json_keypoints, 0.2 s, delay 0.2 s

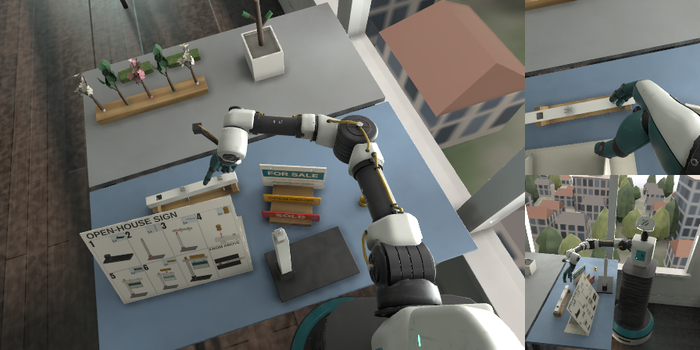R 468 -547 949, 56 33 -76, -21 -83 -52, 74, tips 15 2 125, 23 91 125, 6 91 126, -10 40 66, -22 39 59. Base. Camera 232 -35 1891, 7 -46 -88, -100 2 -9
{"arm": {"points": [400.9, -586.8, 1040.3, 478.2, -508.0, 973.9, 458.3, -585.3, 925.0], "thumb": [15.2, 2.4, 124.5], "index": [23.3, 90.8, 125.3], "middle": [6.0, 91.2, 125.5], "ring": [-9.9, 40.1, 65.8], "little": [-21.5, 39.2, 59.0]}, "base": [0.0, 0.0, 0.000]}

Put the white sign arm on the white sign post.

{"arm": {"points": [429.4, -595.6, 989.0, 496.9, -524.1, 905.8, 509.8, -615.3, 890.4], "thumb": [15.4, 2.7, 124.5], "index": [23.3, 90.9, 125.3], "middle": [6.0, 91.4, 125.5], "ring": [-9.9, 40.2, 65.7], "little": [-21.0, 39.0, 58.2]}, "base": [0.1, 0.1, 0.001]}
